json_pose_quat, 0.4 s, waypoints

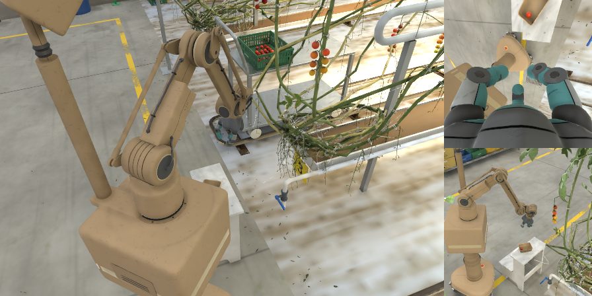R 528 6 961, -24 26 -94, 24 -92 -31, 35, tips 0 -28 119, 24 14 119, -25 14 119. Camera -491 -525 1874, 67 37 -65, 44 -90 -6
{"arm": {"position": [0.528, 0.006, 0.961], "rotation": [0.145, -0.975, -0.136, 0.101], "gripper": 0.035, "thumb": [0.000, -0.028, 0.119], "index": [0.024, 0.014, 0.119], "middle": [-0.025, 0.014, 0.119]}}

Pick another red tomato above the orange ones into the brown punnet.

{"arm": {"position": [0.505, -0.085, 1.077], "rotation": [0.221, -0.972, 0.051, 0.063]}}
